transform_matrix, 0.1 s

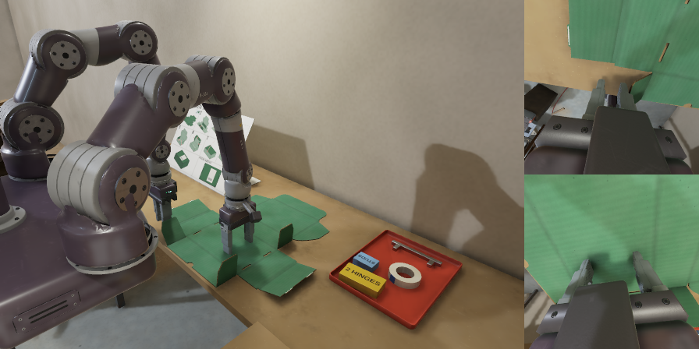R 438 -36 815, 0 0 -100, 100 1 0, 69. L 327 175 846, 0 0 -100, 1 -100 0, 24. Base. Camera -84 -652 1396, 64 65 -41, 72 -70 2
right matrix: -0.010 1.000 0.002 0.438 1.000 0.010 0.001 -0.036 0.001 0.002 -1.000 0.815; gripper: 0.069
left matrix: 1.000 0.008 0.005 0.327 0.008 -1.000 0.003 0.175 0.005 -0.003 -1.000 0.846; gripper: 0.024
base: 0.000 0.000 0.000

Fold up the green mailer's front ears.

right matrix: -0.002 1.000 0.008 0.437 1.000 0.002 0.005 -0.035 0.005 0.008 -1.000 0.808
left matrix: 1.000 0.007 0.006 0.328 0.007 -1.000 0.000 0.158 0.006 0.000 -1.000 0.851
